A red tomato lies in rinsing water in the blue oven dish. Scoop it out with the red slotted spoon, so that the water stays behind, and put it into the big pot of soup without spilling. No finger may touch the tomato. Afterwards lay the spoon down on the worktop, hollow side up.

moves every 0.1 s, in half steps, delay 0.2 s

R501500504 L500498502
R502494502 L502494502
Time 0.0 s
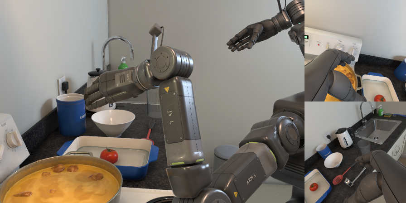C517 R578534540430564468463506593096t515488623i521606624m504606625r487607622l472604602e668540583 L473556446480562576597505522096t515512623i521394624m504394625r487393622l472396602e524597382

R502482502e490492502 L502482502e491492510
R504466499e484480503 L502466502e488480514
R502454500e486468500 L502452502e488466514
R502446502e487462496 L502444502e488456514
R501446504e489462496 L502444502500500500500e490454512
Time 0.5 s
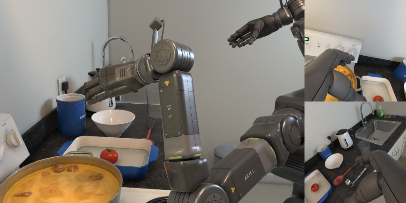C517 R579530540430564468463506593096t515488623i521606624m504606625r487607622l472604602e666538583 L473552445480562576598505522096t515512623i521394624m504394625r487393622l472396602e523594383

R501452504e493462497 L501450504e493458507
R501460504e496464499 L499458504e497462505
R501460504e496464499 L501458504e497462505
R499460504e496464499 L501458504e497462505
R499462504e496464499 L501460504e497464507
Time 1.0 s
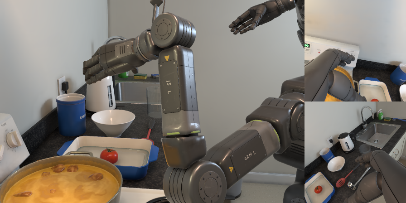C517 R579516540430564468463506593096t515488623i521606624m504606625r487607622l472604602e664528582 L473538445480562576597505522096t515512623i521394624m504394625r487393622l472396602e521583386

R501458504e496462499 L499456504e495462509
R501456504e494462501 L501456504e494462511
R501460504e494464501 L501458504e494466513
R501468504e494468503 L501468504e494476515
R501482504e494480503 L501480504e493488517
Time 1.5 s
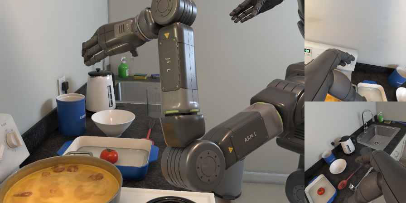C517 R578506540430564468463506593096t515488623i521606624m504606625r487607622l472604602e663519582 L473528446480562576598505522096t515512623i521394624m504394625r487393622l472396602e519573388

Re494494503 L501492504e494498515
hold
hold
R502496502
hold
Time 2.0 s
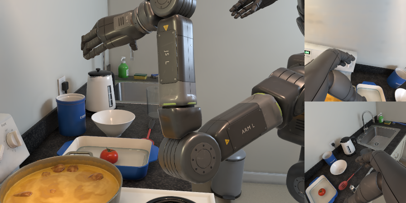C517 R578503540430564468463506593096t515488623i521606624m504606625r487607622l472604602e662515583 L473525446480562576597505522096t515512623i521394624m504394625r487393622l472396602e518570391

E499502
E495518
E488544
E481566
E480571
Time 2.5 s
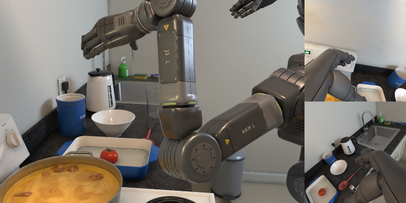C517 R578503540430564468463506593096t515488623i521606624m504606625r487607622l472604602e662515583 L473525446480562576597505522096t515512623i521394624m504394625r487393622l472396602e518570391

E485553
hold
hold
hold
hold
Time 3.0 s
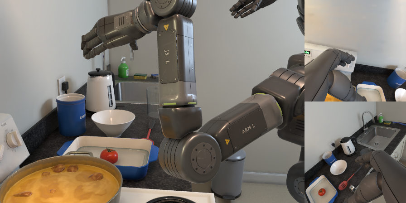C517 R578503540430564468463506593096t515488623i521606624m504606625r487607622l472604602e662515583 L473525446480562576597505522096t515512623i521394624m504394625r487393622l472396602e518570391

hold
hold
hold
hold
Le493504512
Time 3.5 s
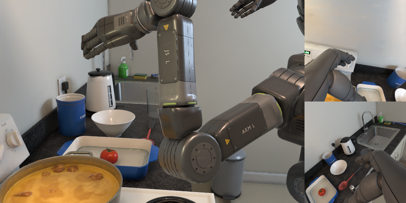C517 R578503540430564468463506593096t515488623i521606624m504606625r487607622l472604602e662515583 L473525446480562576597505522096t515512623i521394624m504394625r487393622l472396602e518570391

Le489506520
L502500506t500498501i500502501m500503500r500503500l500502501e488508524
L497510521t500492501i500508501m500508500r500509500l500506503
L493520543t500489501i500511501m500512500r500512500l500508504
L487534570t500488500i500513500m500512500r500512500
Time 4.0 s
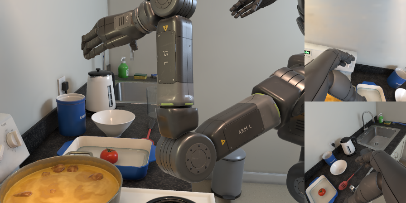C517 R578502540430564468463506593096t515488623i521606624m504606625r487607622l472604602e662515583 L473525446480562576597505522096t515511623i521395625m504395625r487395622l472397603e516571394

L482544588t500488500i500511500m500512500r500512500l501504502
L480550596t500488500i500512500m500512500r500512500l501507503
L480552598500500500500t500486500i500512500m500512500r500512500l501512503
L482552598t500487500i500512500m500512500r500512500l500509502e494496508
L481550594t500489500i500512500m500512500r500512500l500510500e489488513
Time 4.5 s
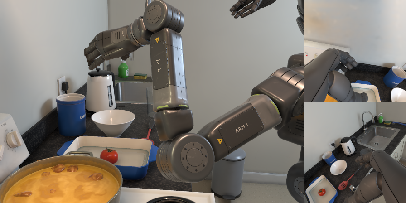C517 R578503540430564468463506593096t515488623i521606624m504606625r487607622l472604602e662515583 L469536466480562576598505522063t515492624i521415626m504414625r488414622l473407608e516574396

L481548594t500492500i500505500m500505500r500505500l500511500
L480548596t500498500i500504500m500505500r500505500l500510500
L482548596t500498500r500502500l500505500e476496543
L482550596500500500500i500503500m500502500l500502500
L489550600498502501500t501489498i500507499m500503499l500501500
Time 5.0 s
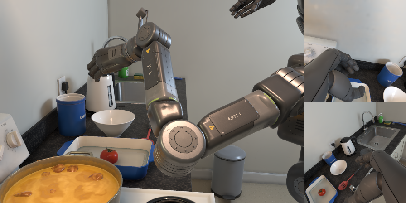C517 R578503540430564468463506593096t515488623i521606624m504606625r487607622l472604602e662515583 L464548488481563575598504521038t515479624i521427626m504426625r488426622l473424609e513570398

L497548600494502502500t500498500i500502500m500501500
L510546601490502501500t500501500i500499500
L520544598485504500500
L531542595483506498500
L541540593479506499500i500499500
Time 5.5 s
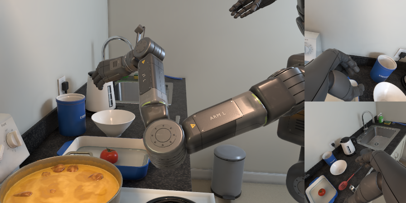C517 R578503540430564468464506593096t515488623i521606624m504606625r487607622l472604602e662515583 L461561512482566573598505520030t515475624i521431625m504429625r488428622l473426609e508578420

L551538590477508500500
L558534588475508498500e500490587
L564534587473508499500e503482588
L566530584471508499500e508482593
L566534584471510499500e517488597
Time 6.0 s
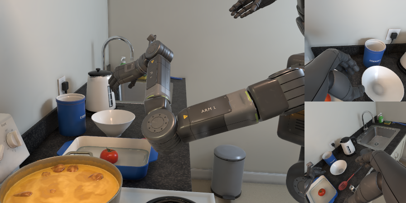C517 R578503541430564468463507593096t515488623i521606624m504606625r487607622l472604602e662514583 L473574538487580558599507512034t515478624i521429625m504429625r488428622l473426609e507580444

L564532585471510499500e525488597
L566532584472510497500e532484597
L566532584472510497500e538480598
L566534584470510497500e546478597
L564534585471510499500e555474597
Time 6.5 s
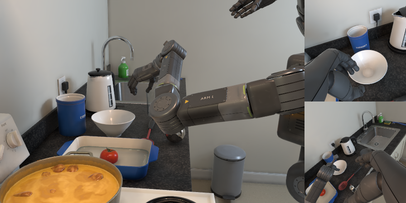C517 R578503541430564468463507593096t515488623i521606624m504606625r487607622l472604602e662514583 L488582557492592539600508502034t515478624i521429625m504429625r488428622l473426609e512576468

L561540581473508499500e561476589
L553546577477508500500e565480580
L537558563485506500500e557494559
L518564545492504500500
L504558524
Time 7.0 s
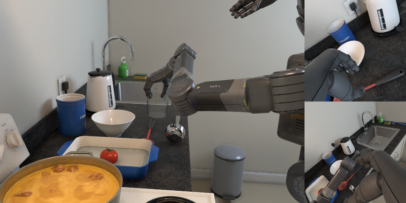C517 R578503541430564468463507593096t515488623i521606624m504606625r487607622l472604602e662514583 L505595580496599514600505492034t515478624i521429625m504429625r488428622l473426609e526570492

L499540513
L497520503
L500504500
hold
hold
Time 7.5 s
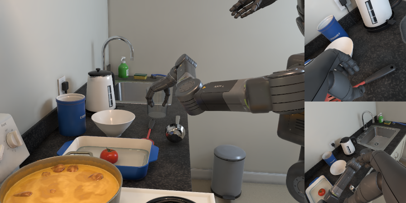C517 R578503541430564468463507593096t515488623i521606624m504606625r487607622l472604602e662514583 L506606585496599512599505491034t515478624i521429625m504429625r488428622l473426609e534572498

hold
L499498496
L498496494
hold
hold
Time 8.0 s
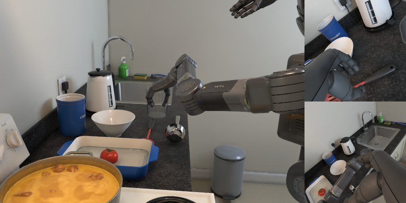C517 R578503541430564468463507593096t515488623i521606624m504606625r487607622l472604602e662514583 L506606586496599512599505491034t515478624i521429625m504429625r488428622l473426609e534572498

hold
L497516497
L493538498
L487556497
L487560497500502500500
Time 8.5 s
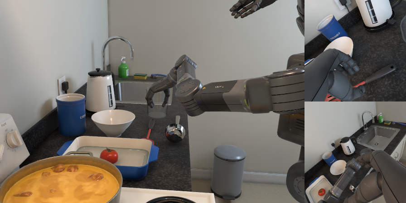C517 R578503541430564468463507593096t515488623i521606624m504606625r487607622l472604602e662514583 L506608585496599512599505491034t515478624i521429625m504429625r488428622l473426609e533572498

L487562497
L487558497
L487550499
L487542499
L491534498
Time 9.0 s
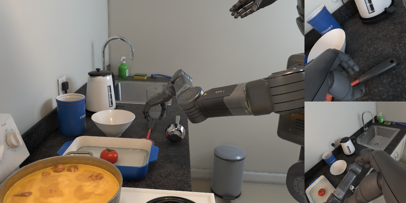C517 R578503541430564468463507593096t515488623i521606624m504606625r487607622l472604602e662514583 L502623585496599512599505490034t515478624i521429625m504429625r488428622l473426609e536578497

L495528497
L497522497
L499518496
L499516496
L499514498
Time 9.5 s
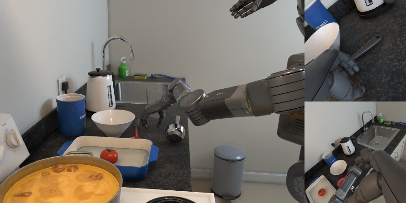C517 R578503541430564468463507593096t515488623i521606624m504606625r487607622l472604602e662514583 L500632585496599512599505490034t515478624i521429625m504429625r488428622l473426609e538581498

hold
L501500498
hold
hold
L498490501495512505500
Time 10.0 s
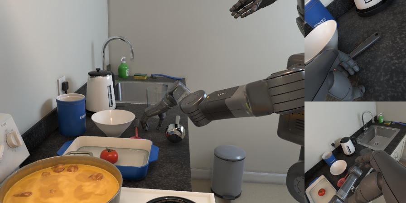C517 R578503541430564468463507593096t515488623i521606624m504606625r487607622l472604602e662514583 L500634585496599512599505490034t515478624i521429625m504429625r488428622l473426609e539582498

L497480503490522511500
L495474505488530516500e486488493
L495476503486532516500e484488494
L495480503486532516500e486490493
L495484505486532518500
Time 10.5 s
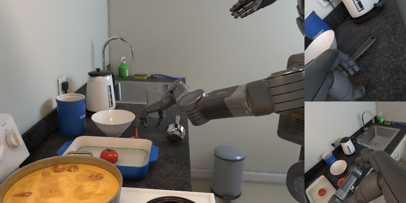C517 R578503541430564468463507593096t515488623i521606624m504606625r487607622l472604602e662514583 L499631586489599506596512474034t515478624i521429625m504429625r488428622l473426609e537581498

L493492504486532518500
L493496504486532518500
L493498504486532516500
L493498504486534516500
L490498503486534516500
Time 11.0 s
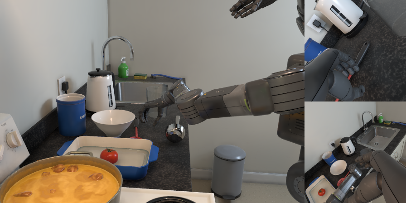C517 R578503541430564468463507593096t515488623i521606624m504606625r487607622l472604602e662514583 L497629588474597498582521446034t515478624i521429625m504429625r488428622l473426609e534579496

L490498503486532518500
L492498502486532518500
L492498502486532516500
L492498502486532516500
L493498504486534518500
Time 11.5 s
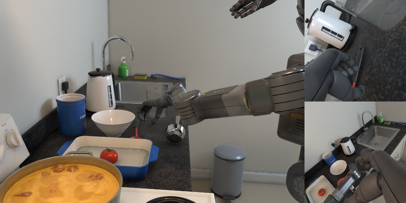C517 R578503541430564468463507593096t515488623i521606624m504606625r487607622l472604602e662514583 L494629589459591495559522422034t515478624i521429625m504429625r488428622l473426609e532579493

L492498502486534518500
L490498503486532516500
L488498503486532516500e488486495
L484500500486532516500
L472500497489524513500
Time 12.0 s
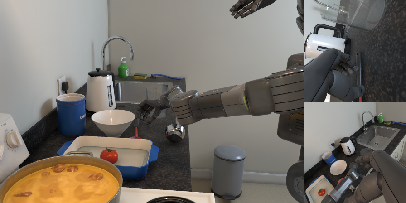C517 R578503541430564468463507593096t515488623i521606624m504606625r487607622l472604602e662514583 L491629591445583498530518406034t515478624i521429625m504429625r488428622l473426609e529579491

L462502498492516508500
L456502497497508505500
L460502496
L467504494
L472504495
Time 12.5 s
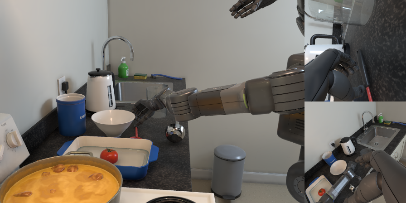C517 R578503541430564468463507593096t515488623i521606624m504606625r487607622l472604602e662514583 L483629591437578501513512402034t515478624i521429625m504429625r488428622l473426609e527576490

L480510495
L486514495
L493516498
L496514499
hold
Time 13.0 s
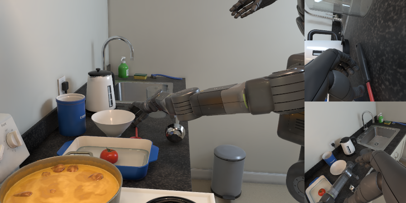C517 R578503541430564468463507593096t515488623i521606624m504606625r487607622l472604602e662514583 L477633590437578501513512402034t515478624i521429625m504429625r488428622l473426609e529576492

hold
hold
L501498496
hold
hold
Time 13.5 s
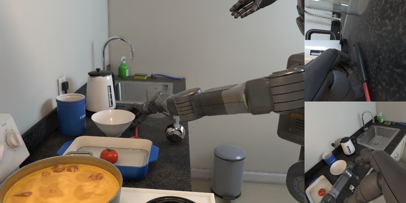C517 R578503541430564468463507593096t515488623i521606624m504606625r487607622l472604602e662514583 L476634590437578501513512402034t515478624i521429625m504429625r488428622l473426609e531577494

L514496498
L527496499
L537496499501498498500
L541496499503496495500
L548496500504492493500
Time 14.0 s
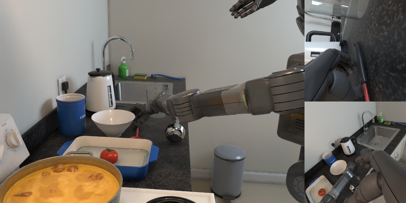C517 R578503541430564468463507593096t515488623i521606624m504606625r487607622l472604602e662514583 L480634591437578501513513402034t515478624i521429625m504429625r488428622l473426609e530577492

L552496501504488493500
L556494500506486490500
L554494502506488490500e505502505
L542496501504490493500
L529496501503494495500
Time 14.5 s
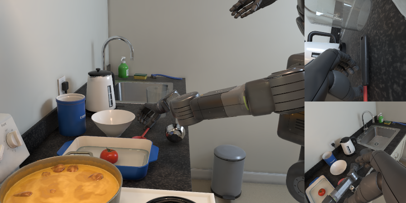C517 R578503541430564468463507593096t515488623i521606624m504606625r487607622l472604602e662514583 L492633591443582500523515404034t515478624i521429625m504429625r488428622l473426609e529580491

L516494498
L506490498501498498500
L497480497503494495500
L493470498504492493500
L493462496506488490500
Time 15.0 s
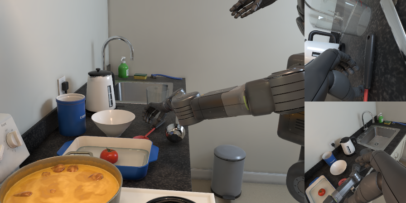C517 R578503541430564468463507593096t515488623i521606624m504606625r487607622l472604602e662514583 L498633592446584499527516405034t515478624i521429625m504429625r488428622l473426609e530580491

L494460493507484488500
L498470492510478483500
L503484489513474480500
L507494488513472478500
L507496488513472478500
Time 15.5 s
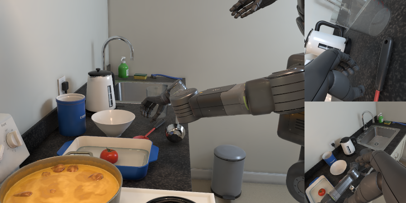C517 R578503541430564468463507593096t515488623i521606624m504606625r487607622l472604602e662514583 L497625591456590498543518412034t515478624i521429625m504429625r488428622l473426609e528577491

L507498488513472478500
L507498488515472477500
L507496488515472477500
L507496486513472478500e497502497
L509498485513472478500e497502497
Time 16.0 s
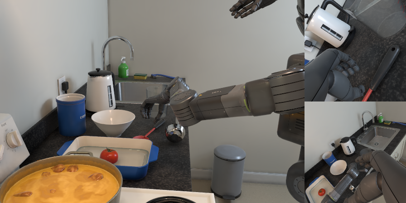C517 R578503541430564468463507593096t515488623i521606624m504606625r487607622l472604602e662514583 L499625588476597501567517428034t515478624i521429625m504429625r488428622l473426609e528579490

L507498486513472478500
L509498487513472478500
L507498488513474480500
L506498490510478483500
L504498491507484488500
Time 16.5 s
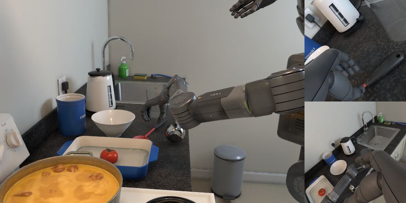C517 R578503541430564468463507593096t515488623i521606624m504606625r487607622l472604602e662514583 L502625586494599508585510449034t515478624i521429625m504429625r488428622l473426609e528581489

L505498495504492493500
hold
hold
hold
L504508507498498501500
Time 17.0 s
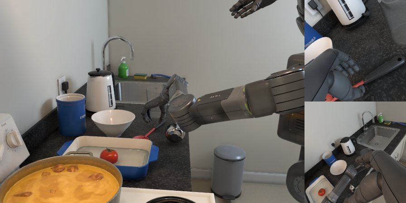C517 R578503541430564468463507593096t515488623i521606624m504606625r487607622l472604602e662514583 L503625585501599513590505458034t515478624i521429625m504429625r488428622l473426609e528582488

L508520514498494501500
L509526518499494502500
L506526513499496502500
L504522507
L502520501500498500500
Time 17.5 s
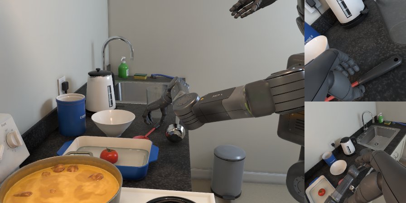C517 R578503541430564468463507593096t515488623i521606624m504606625r487607622l472604602e662514583 L504630588500599512592505460034t515478624i521429625m504429625r488428622l473426609e532582492

L501516498
L499514498
hold
L501502498
hold
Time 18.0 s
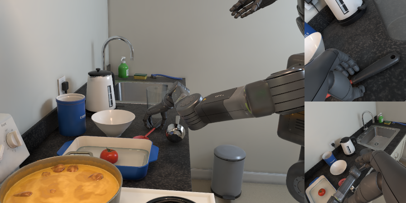C517 R578503541430564468463507593096t515488623i521606624m504606625r487607622l472604602e662514583 L504635589499599511592505461034t515478624i521429625m504429625r488428622l473426609e535583494

Li500501500r500502500l500502500
Lt500494499i500504499m500502499
Lt501486497i500508498m500504499
Lt502478494i500511497m500506498
Lt501483495m500505499
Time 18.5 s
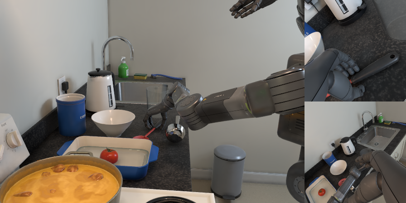C517 R578503541430564468463507593096t515488623i521606624m504606625r487607622l472604602e662514583 L505635589500599511592505461032t515477624i521430625m504429625r488429622l473427609e535583494

Lt499510503i500495502m500498501
Lt499509503i500496501m500497501r500506500l500505500
Lt500500501i500501500m500500501l500506500
Lt501485496i500508498m500505499r500506500l500506500
Lt502479493i499511497m500507498
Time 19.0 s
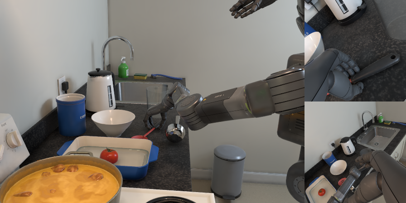C517 R578503541430564468463507593096t515488623i521606624m504606625r487607622l472604602e662514583 L505635589499599511592505461025t515471624i521431625m504432625r488433622l472430609e535583494

Li499510497r500502500l500503500
Li499511497m500506498r500502500
Lt502487495
Ll500501500
Lt501486495i500512497r500501500
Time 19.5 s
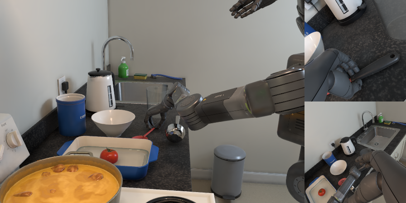C517 R578503541430564468463507593096t515488623i521606624m504606625r487607622l472604602e662514583 L504635589499599511592505461014t515464622i521434625m504435625r488438622l472436609e535583494

Ll500501500
hold
L499494496
L502476491
L507454488
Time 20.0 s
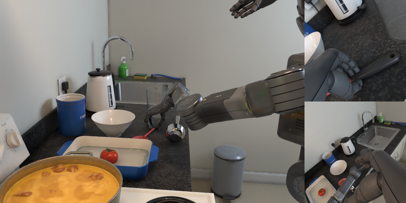C517 R578503541430564468463507593096t515488623i521606624m504606625r487607622l472604602e662514583 L505635589499599511592505461014t516464622i521435625m504435625r488438622l472437609e535583494

L508434483500502500500
L507424480500506500500e466478480
L502412475500512500500
L498410469498516501500
L497412464498522501500
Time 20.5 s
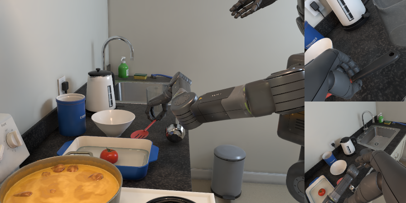C517 R578503541430564468463507593096t515488623i521606624m504606625r487607622l472604602e662514583 L506621585499599512591505459014t515464622i521435625m504435625r488438622l472437609e530581490

L497420455500528500500
L496446445500532500500
L495474435499538498500
L495494433499540498500
L494502431500540500500e462506417
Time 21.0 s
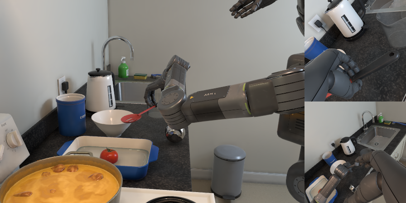C517 R578503541430564468463507593096t515488623i521606624m504606625r487607622l472604602e662514583 L505604576501599511581506442014t515464622i521435625m504435625r488438622l472437609e518577479

L495504433500540500500
L495504433498542501500
L495502435500542500500
L497502435500540500500
L497502435500540500500
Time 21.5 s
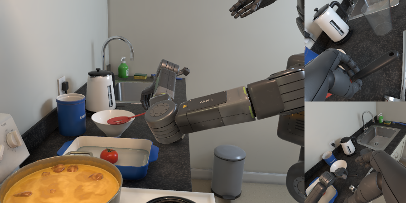C517 R578503541430564468463507593096t515488623i521606624m504606625r487607622l472604602e662515583 L504604558505599509552505415014t515464622i521435625m504435625r488438622l472437609e509579458

L497502435500540500500
L495504433500540500500
L495504433498542501500
L497502435498542501500
L498502436500540500500
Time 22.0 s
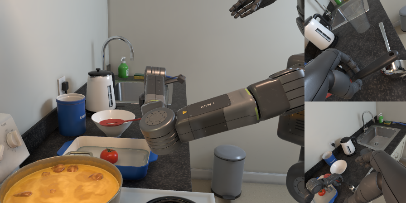C517 R578503541430564468463507593096t515488623i521606624m504606625r487607622l472604602e662515583 L502605541508599507519506402014t515464622i521435625m504435625r488438622l472437609e506578439

L498502436500540500500
L497504435498540501500
L497502435498542501500
L497504435500542500500
L498508438500538500500
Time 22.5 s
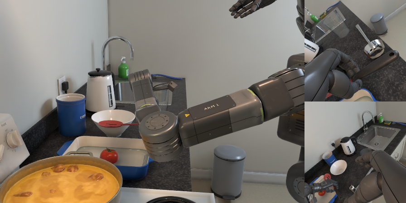C517 R578503541430564468463507593096t515488623i521606624m504606625r487607622l472604602e662515583 L501607524510599503483505402014t515464622i521435625m504435625r488438622l472437609e506576426

L499512442500534500500i499513496m501506498r500501500l500501500
L499514451498532501500
L499518457498528501500
L499520459500526500500
L499522459500524500500
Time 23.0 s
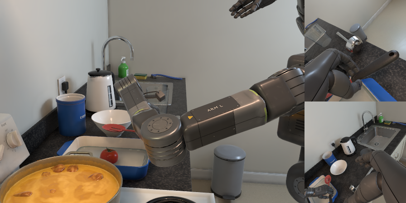C517 R578503540430564468463507593096t515488623i521606624m504606625r487607622l472604602e662515583 L500610509510599500453505412014t515464622i521436625m505436625r488439622l472438609e507575419

L503518464501522502500
L503514470499518502500
L502506483498510501500
hold
hold
